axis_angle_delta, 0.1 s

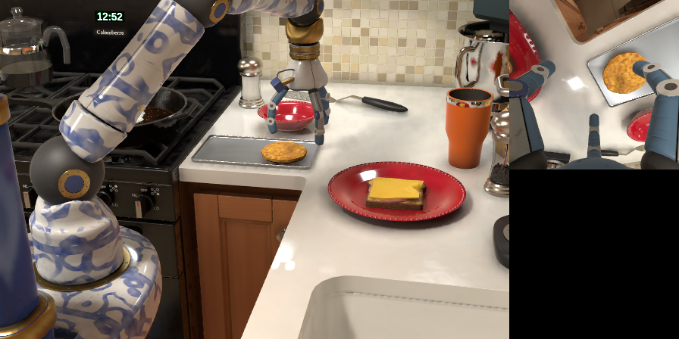R 544 -247 1001, 0 -1 -100, 77 64 -1, 116, tips 0 -66 147, 57 33 147, -57 33 147. Base. Camera -820 -628 1539, 86 31 -41, 33 -94 -3

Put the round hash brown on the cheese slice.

position: 1.4 3.1 0.0; rotation: 0.00 0.00 1.00 8.5; gripper: 11.6; thumb: 0.0 0.0 0.0; index: 0.0 0.0 0.0; middle: 0.0 0.0 0.0
base: 0.0 0.0 0.0
